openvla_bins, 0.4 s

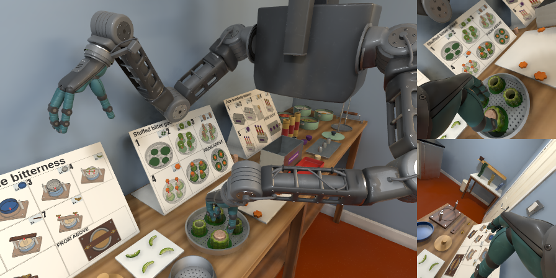R -279 -43 607, 0 92 40, -63 31 -71, 96, tips 15 -12 123, 21 106 124, 4 106 125, -13 107 122. L 40 237 749, 0 92 38, 55 32 -77, 51, tips 15 -13 124, 24 -80 126, 6 -79 125, -10 -42 60. Camera 1427, 0 -92 -40

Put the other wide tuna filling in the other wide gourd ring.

128 128 128 128 128 128 255 128 128 128 128 128 128 128 128 128 128 128 128 170 102 175 129 128 128 136 128 128 128 128 128 128 129 128 128 128 129 131
